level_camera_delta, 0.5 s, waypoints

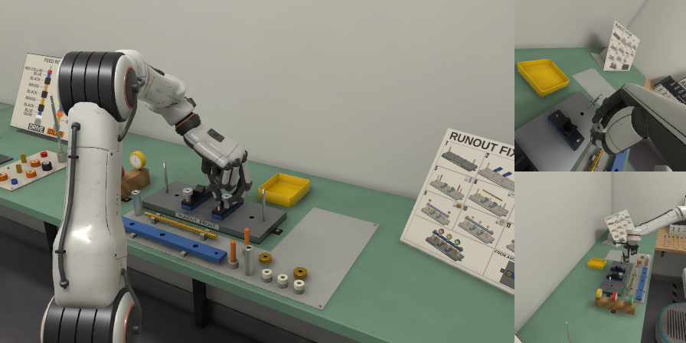R -77 570 1092, 1 100 0, 97 -1 -25, 17, tips 21 47 177, 34 85 178, 8 85 178, -14 60 80, -31 59 72. Base. Camera 651, 0 42 91, 100 0 0

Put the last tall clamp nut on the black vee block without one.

R475505529499520501485t500516496i499494498m500492497r500500500l501500500 B500500500
